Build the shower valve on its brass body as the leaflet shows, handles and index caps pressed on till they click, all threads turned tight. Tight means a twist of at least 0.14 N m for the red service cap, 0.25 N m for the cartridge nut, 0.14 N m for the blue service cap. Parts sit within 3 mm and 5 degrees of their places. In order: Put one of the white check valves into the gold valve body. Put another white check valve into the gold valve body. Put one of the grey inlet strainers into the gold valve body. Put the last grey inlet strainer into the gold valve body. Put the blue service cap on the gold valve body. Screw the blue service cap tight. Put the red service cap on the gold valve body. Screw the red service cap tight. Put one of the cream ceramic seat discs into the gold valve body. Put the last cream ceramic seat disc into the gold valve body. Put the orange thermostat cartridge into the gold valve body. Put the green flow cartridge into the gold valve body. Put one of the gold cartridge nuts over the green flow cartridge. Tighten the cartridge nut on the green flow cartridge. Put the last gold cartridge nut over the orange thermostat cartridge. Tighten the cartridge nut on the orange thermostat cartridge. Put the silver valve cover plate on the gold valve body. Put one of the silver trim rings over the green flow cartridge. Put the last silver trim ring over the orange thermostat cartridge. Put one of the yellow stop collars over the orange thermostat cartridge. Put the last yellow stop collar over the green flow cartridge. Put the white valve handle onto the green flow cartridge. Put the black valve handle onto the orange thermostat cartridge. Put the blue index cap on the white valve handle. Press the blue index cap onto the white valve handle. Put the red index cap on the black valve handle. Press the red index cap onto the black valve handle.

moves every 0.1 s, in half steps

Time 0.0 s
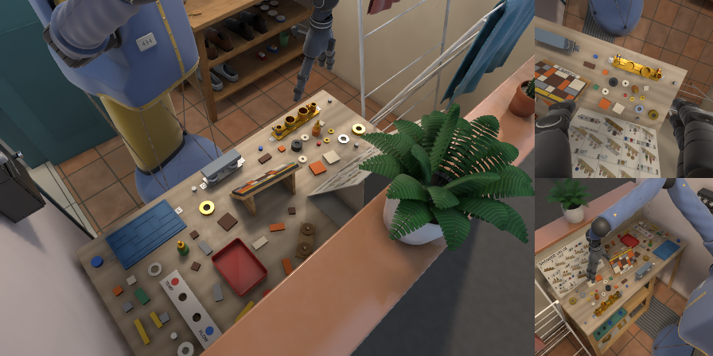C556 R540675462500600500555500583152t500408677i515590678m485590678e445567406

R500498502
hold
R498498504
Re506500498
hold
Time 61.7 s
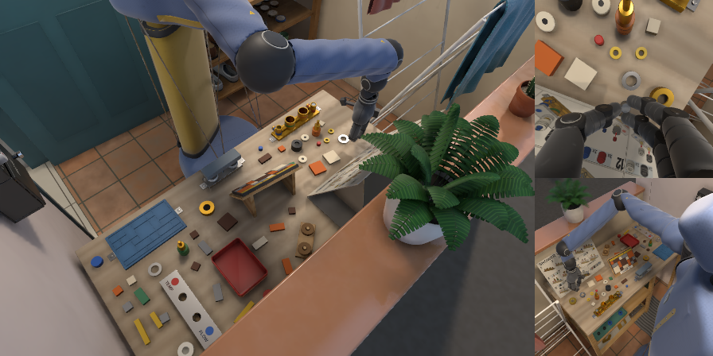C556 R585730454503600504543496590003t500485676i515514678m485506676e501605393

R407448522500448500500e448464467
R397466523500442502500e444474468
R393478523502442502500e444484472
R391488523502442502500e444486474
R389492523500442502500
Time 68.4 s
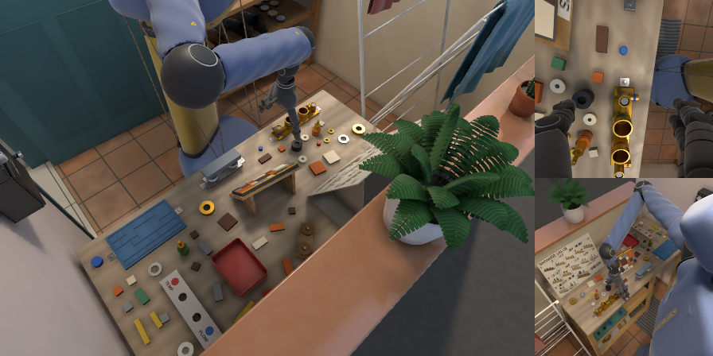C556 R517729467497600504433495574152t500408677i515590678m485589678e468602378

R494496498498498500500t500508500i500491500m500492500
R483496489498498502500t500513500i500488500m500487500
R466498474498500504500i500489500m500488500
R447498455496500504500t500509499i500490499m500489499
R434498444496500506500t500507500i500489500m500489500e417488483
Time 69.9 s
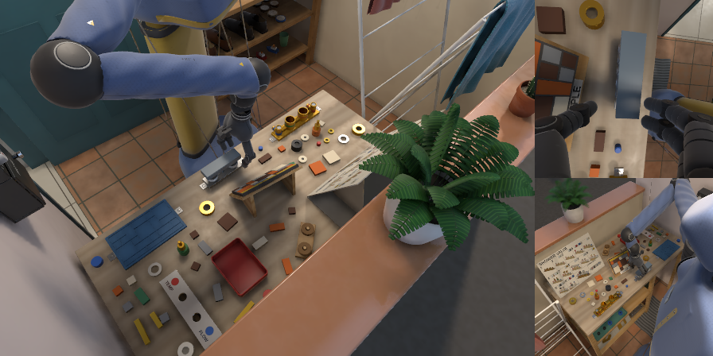C556 R475729427483598495432492573069t500446676i515538668m485537665e412597374

R430498440495500508500t500512492i500497493m500497495
R432498440495500508500t500512488i500497498m500498499
R434500440494500506500t500513484
R432498440494498506500t500510492i500498499
R430498440494498506500t500501502i500497499m500497499
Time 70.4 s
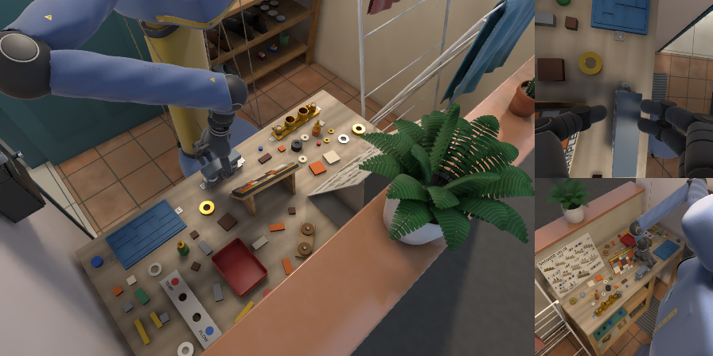C556 R457729410477597491432491573044t500465661i515532660m485532660e389596379

R434498440494500506500t500497503i500499500m500499500
R432498440495500508500t500500497e432500526
R432498440495498508500t500504494m500501500
R434498440494498506500t500501498i500499500m500500499
R432498440494500506500t500501499i500498499m500498499
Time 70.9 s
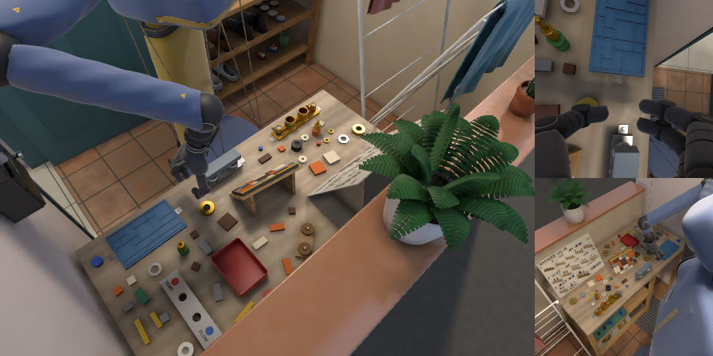C556 R439730393472595488432489573042t500466659i515531660m485531660e371595386

R432498440494500506500t500502499i500500499m500500499
R432498440494500506500i500501500m500501501e448502529
R434498440492498506500
R432498440492498506500
R430498440494498506500
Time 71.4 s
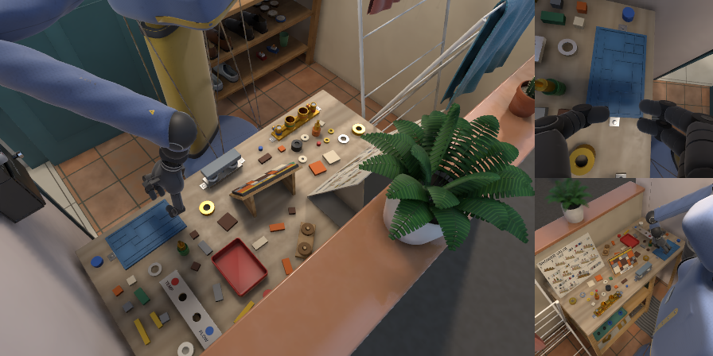C556 R421730376466593483433489573041t500468659i515531660m485531660e358594393

R432498440494500506500e461498525
R434498438494500506500e465502522
R436498442494500506500e479490515
R441502450494498506500e492474503
R453504457494498504500e506466494
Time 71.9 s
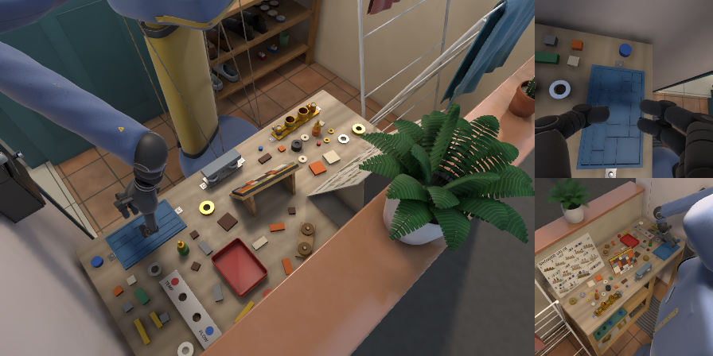C556 R404731360461590480433487573041t500468659i515531660m485531660e350591397

R466510470e509476491
R479512483498500502500
R490512493
R498508498
R500504502
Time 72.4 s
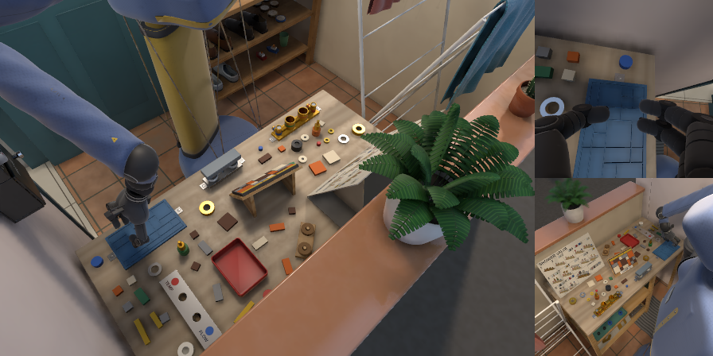C556 R398734354460589479433487573041t500468659i515531660m485531660e352588396

R500500504
hold
hold
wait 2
Re508490495
R500496502e514484493
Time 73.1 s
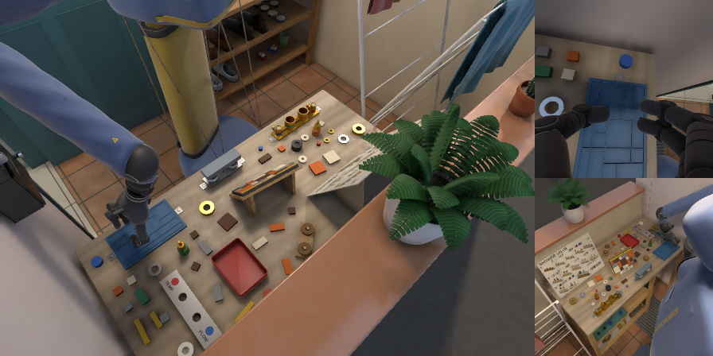C556 R398735355460589479433487573041t500468659i515531660m485531660e352587396

Re519480489
R500496502e519482489
Re515486491
Re514484493
hold
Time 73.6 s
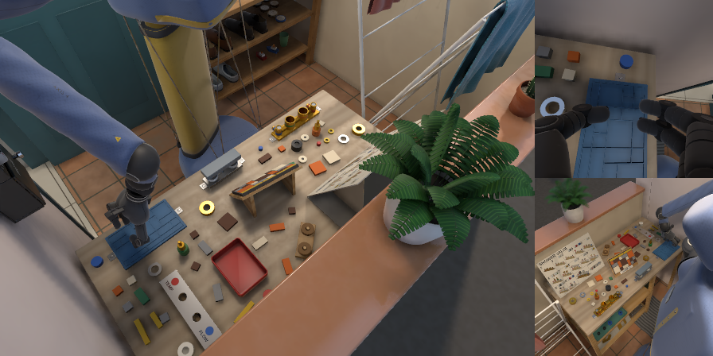C556 R398735355460589479433487573041t500468659i515531660m485531660e356582394

Re514488493
R500494500498500500500
Re517484491
hold
Re517488491
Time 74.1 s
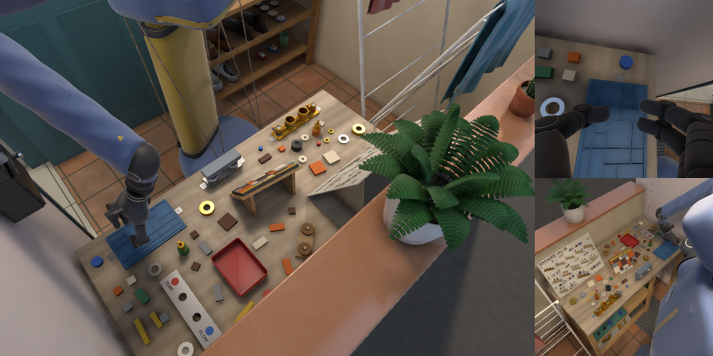C556 R398735355460589479433487573041t500468659i515531660m485531660e359579393

hold
Re517490491
Re519484491
R498496502
Re516490493
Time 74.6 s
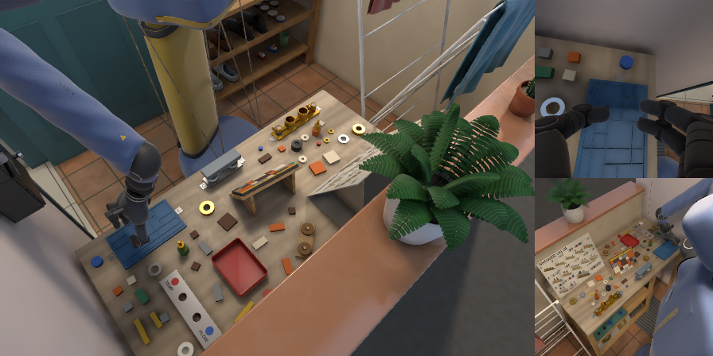C556 R398735355460589479433487573041t500468659i515531660m485531660e362575391

hold
Re516492493
R502496502
Re516490493
hold
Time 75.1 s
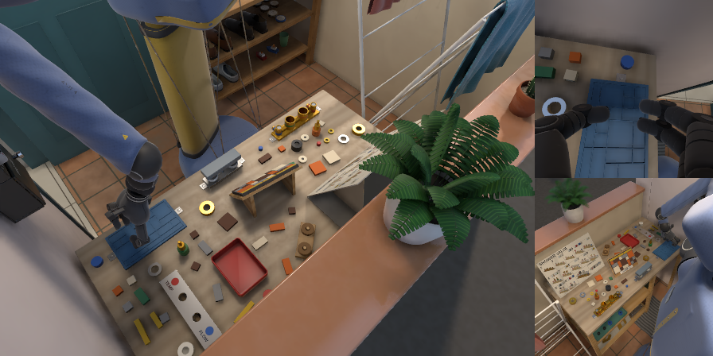C556 R398735355460589479433487573041t500468659i515531660m485531660e366572390

R498496502e516492493
hold
hold
hold
hold
R488496493
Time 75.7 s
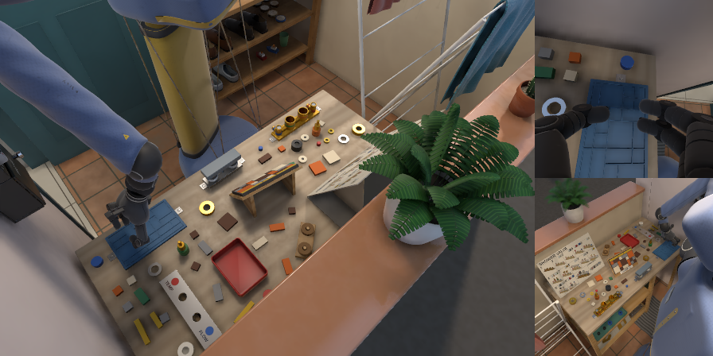C556 R398735354460589479433487573041t500468659i515531660m485531660e367571389

R475496482
R458496467
R443496456
R437498448
R437502448
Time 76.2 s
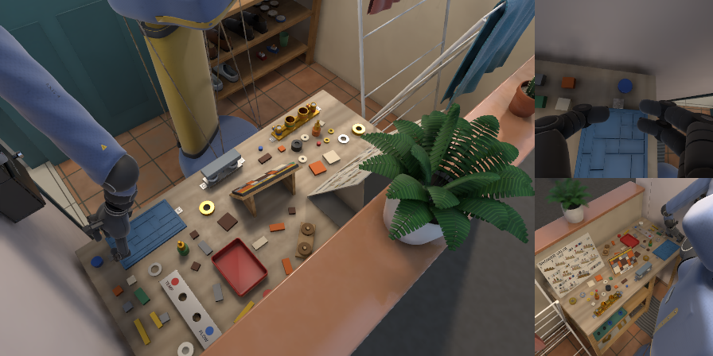C556 R385735343459589479433487573041t500468659i515531660m485531660e365567391

R443510454
R451516461
R468520474
R481522487
R492518497
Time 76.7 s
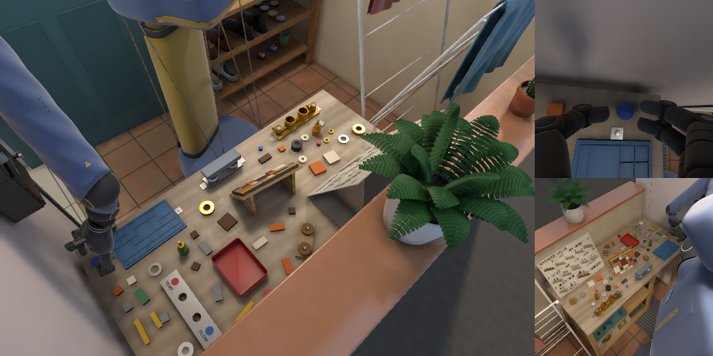C556 R376741335459589479433487573041t500468659i515531660m485531660e367568390

R498510500
R500504502
hold
R500498504500500498500
R500498504
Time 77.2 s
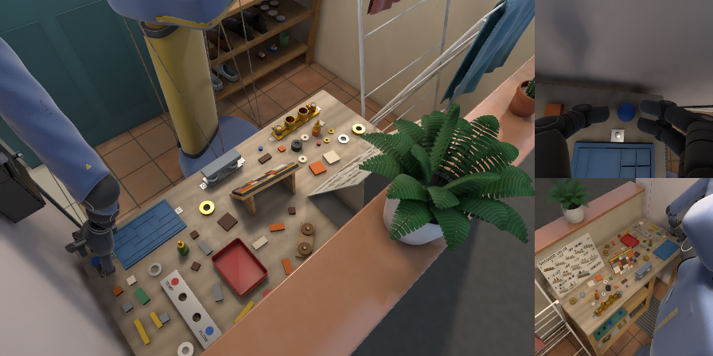C556 R376742335460589479433487573041t500468659i515531660m485531660e367569389

hold
hold
R496498502
R492500503
R490502503500500502500
R490502503
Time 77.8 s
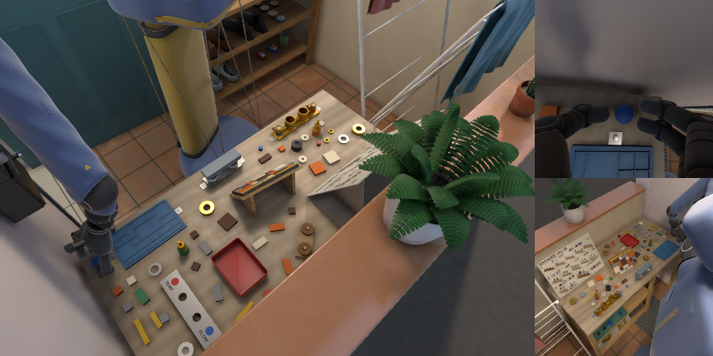C556 R374743335460589479433487573041t500468659i515531660m485531660e367569389

R492504501
R494506498
R496508498
R496506500
R498506502
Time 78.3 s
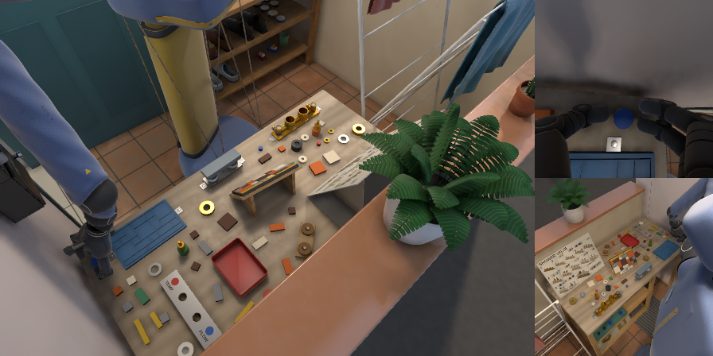C556 R373746335459589479433487573041t500468659i515531660m485531660e368571389

R498508502
R498508502
R500508502
R500508502
R500508502
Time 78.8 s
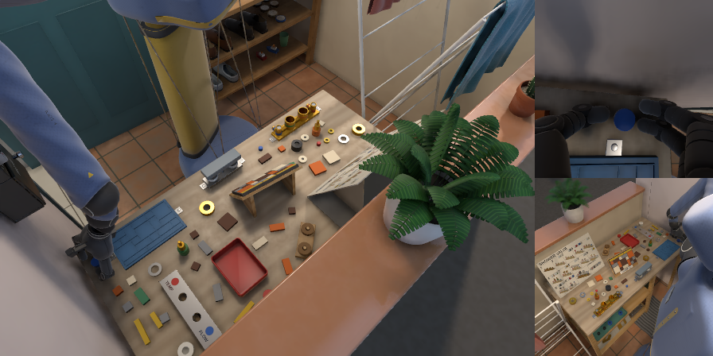C556 R373749334459589479433487573041t500468659i515531660m485531660e369573388

R500508502
R500506502
R500496502t500499501
Rm500499500
hold
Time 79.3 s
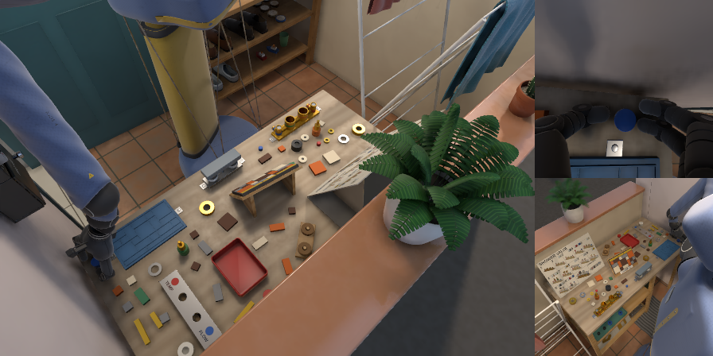C556 R373749334460589479433487573041t500468658i515531660m485531660e370573387

hold
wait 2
R498496504t500508500i500493500m500492500
Rt500512500i500488500m500488500
R500496502t500508500i500492500m500493500
Rt500499499i500500499m500500499
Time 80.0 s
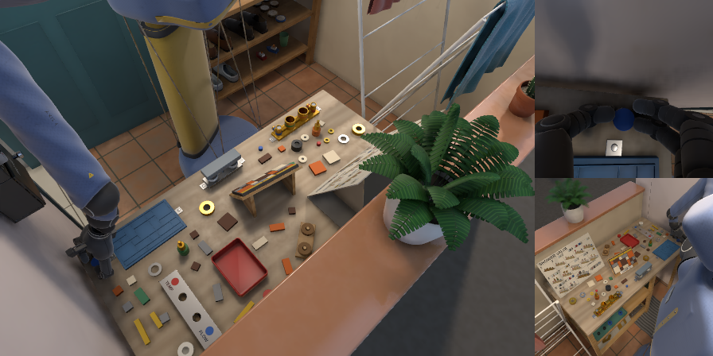C556 R373749334460589479433487573026t500475659i515522660m485525661e369573388

R500498502t500500498i500502499m500499498
Rm500498498
Rt500500499i500501500m500499499
Rt500502500i500499500m500497500
hold
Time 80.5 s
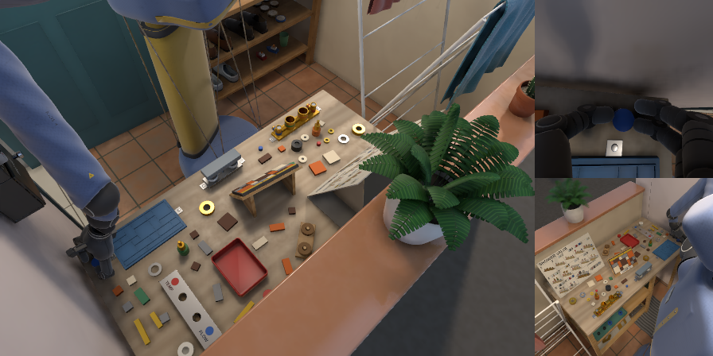C556 R373749335459589479433487573027t500474658i515524659m485524660e370573387

hold
R500478502i500499500
R502458506m500497499
R515436521
R533424540t500502499i500499500
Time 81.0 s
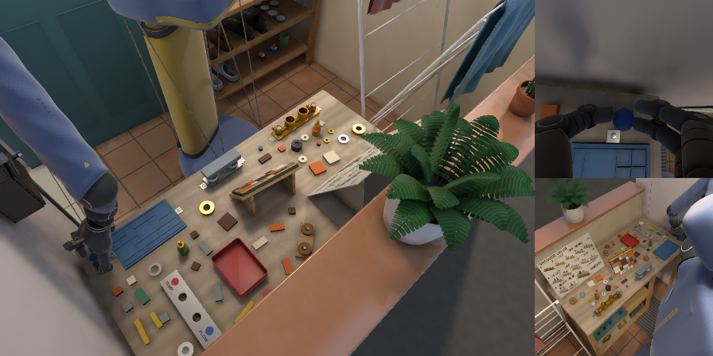C556 R375740337460589479433487573026t500475659i515523659m485524660e367568390

R552436557
R565460570t500503499i500499500m500496499
R571484576i500499500m500496498e506516494
R575498579t500504499i500498500m500495498e511532487
R575504581e517540483
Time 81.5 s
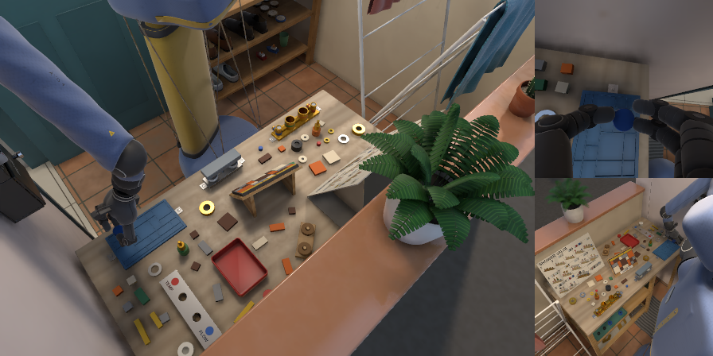C556 R393732355460589479433487573025t500476658i515521659m485524660e365564391

R575506581t500505498i500498499m500494498e521542481
R575508581t500504498e525552478
R573508581t500505498i500498500m500493498e533556476
R573508579i500499500
R573508579
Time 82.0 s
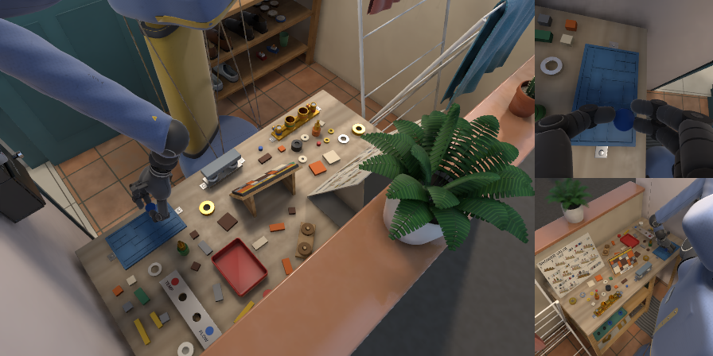C556 R412735376460589479433488573023t500476658i515519658m485524661e372576386

R573512577
R571516578
R565522570
R554526561
R537528544
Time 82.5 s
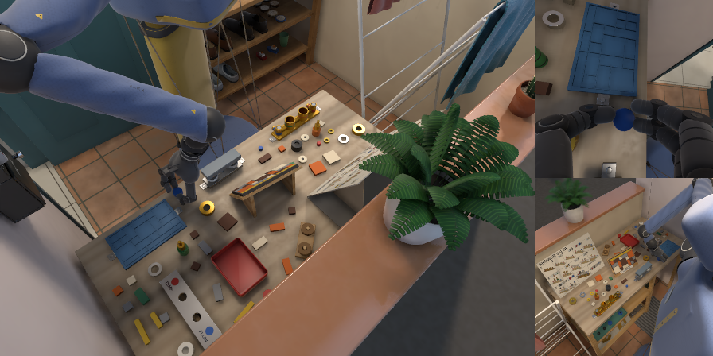C556 R429740394460589479433487573023t500476658i515519658m485524661e384594380

R522528527t500503499i500501501m500494498
R509524513t500502499m500495498
R502516506
R500508504i500501500
hold
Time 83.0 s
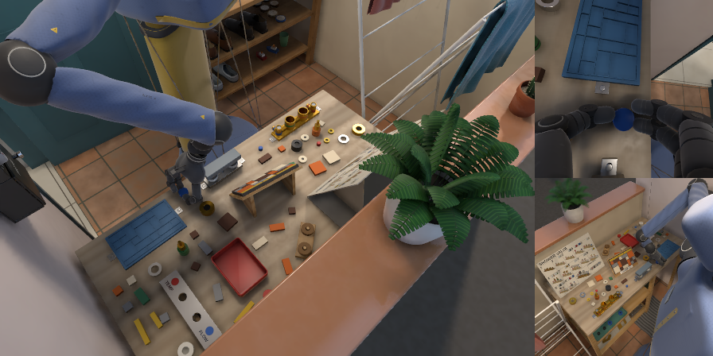C556 R431746396460589479433487573024t500476659i515520659m485524661e389602379

hold
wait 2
R498500502
R498502502500502500500
R498506502
R500508502
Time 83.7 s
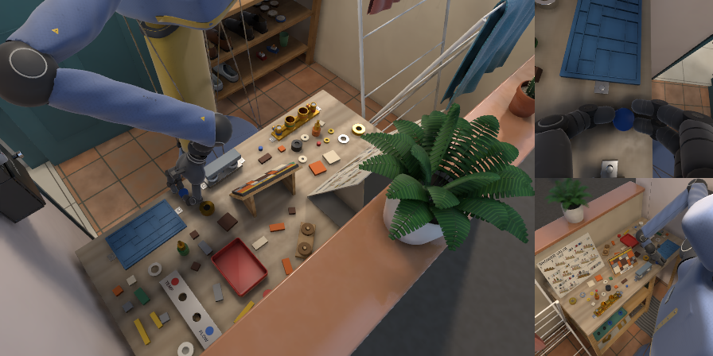C556 R431747396460589480434487574024t500476659i515520659m485524661e389602379

R500508502
R500508502
R498508504
R498506504
R500496502t500503499m500495499
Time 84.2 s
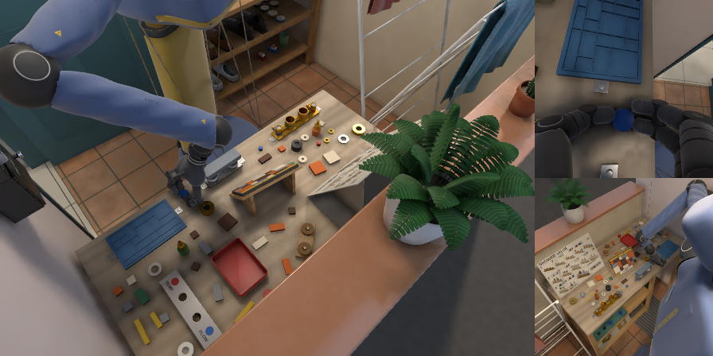C556 R431749396460589480434487574024t500475658i515520659m485524659e390603379

hold
hold
hold
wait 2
R498496504498500500500t500502500m500497499
R498494504t500501500m500499500
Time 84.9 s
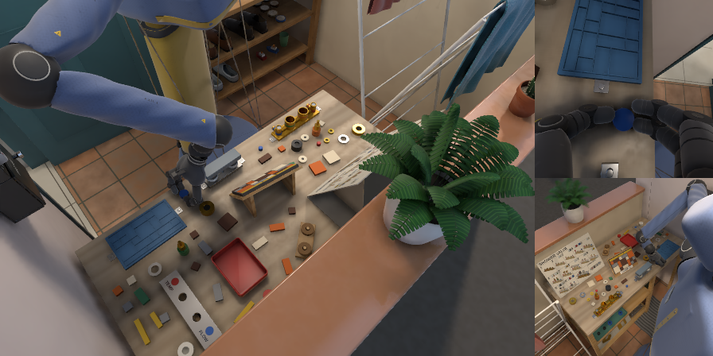C556 R431749396460589479434487574025t500475659i515520659m485524660e390603379

Rt500498500i500502500m500502500
R500496502500500498500t500497500i500503500m500503500
R500492502505498490500t500496499i500505500m500504499
R500486504513496479500t500494499i500508500m500506499
R502480506518494467500t500495500i500507501m500504500
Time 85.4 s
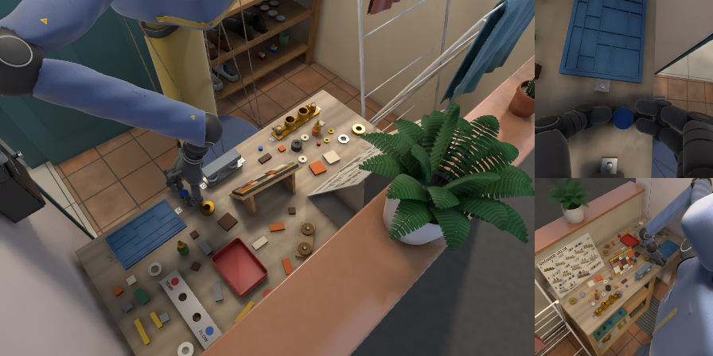C556 R432747396468593484431489572036t500470658i515527659m485530660e385596380

R504476506521494459500i500505501
R504474506522494461500e420380539
R504478504520494465500t500501500i500501500m500499500
R504484502516496473500t500501500m500499500
R502488502511496481500
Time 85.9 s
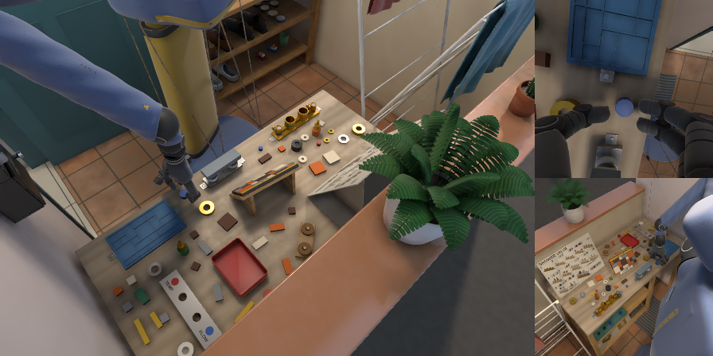C556 R433743397495600498426498568039t500468659i515530660m485530660e370572388

R502492502507498488500
R500496502503500492500
Rm500501500
hold
R500496502
hold
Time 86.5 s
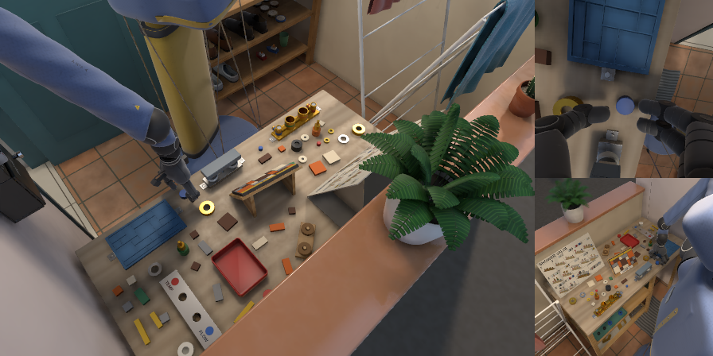C556 R434742397500600500426500567040t500468659i515530660m485531660e367568390

hold
hold
R498504500
R498510498
R500516500500498500500
R500518502t500504500i500496500m500496500
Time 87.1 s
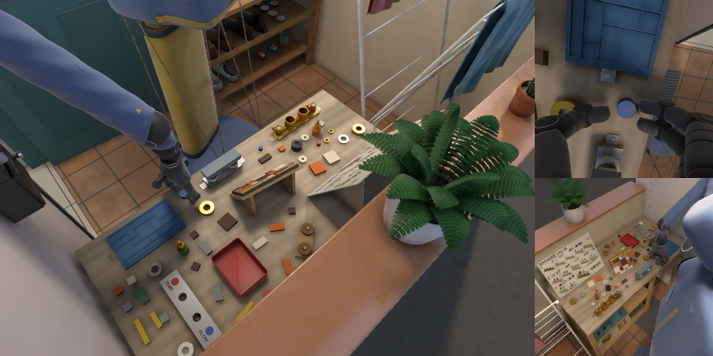C556 R434745397500600500425500567039t500469659i515530660m485531660e368570389

R498514502t500512500i500488500m500488500
R498510502i500488500m500488500
R498506504t500509500i500494500m500490500
Rt500498500i500499500m500499500
R498502502t500497498i500498499m500498498
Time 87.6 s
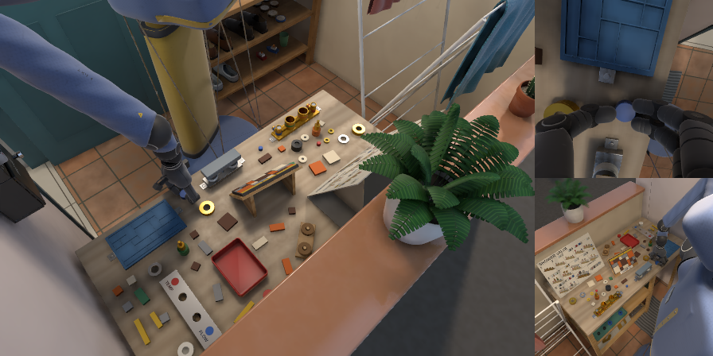C556 R434748397500600500425500567022t500477659i515521661m485522661e369572388

Rt500499497i500497498m500496497
Ri500497498m500497498
Ri500499499m500499499
Rt500503500i500497500m500497500
hold
Ri500496499
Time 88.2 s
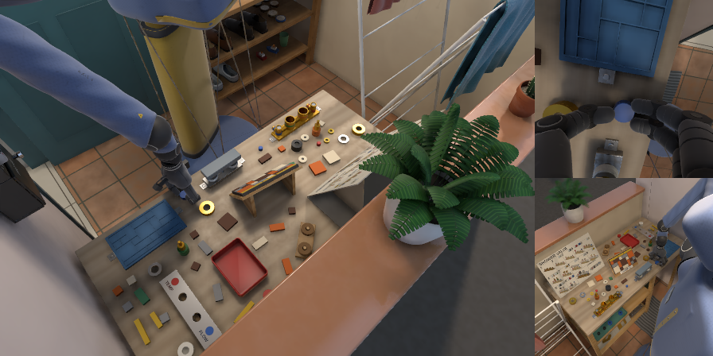C556 R433748397500600500425500567022t500475658i515520660m485520660e369572388

Rt500504499m500496498
R500494502i500495498
R500474504
R504448506500496500500t500506498i500494497m500495498
R515418517500474500500
